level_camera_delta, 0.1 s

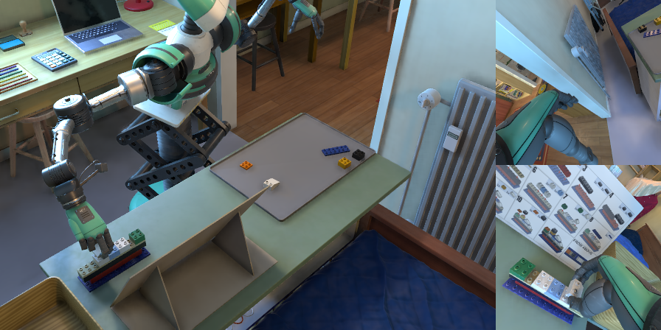R -369 1009 874, 0 100 0, 68 0 -73, 25, tips 15 26 124, 24 67 125, 6 67 125, -10 43 56, -22 42 51. L 244 905 1932, 0 100 0, -92 0 38, 96, tips 15 12 123, 21 -106 124, 4 -106 125, -13 -107 122, -28 -104 102. Base. Camera 1115, 1 64 77, 100 -1 0

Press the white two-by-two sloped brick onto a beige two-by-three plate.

R475510481499500501485t504533487i498484495m499483493r500499500l500500500 L500500500 B500500500
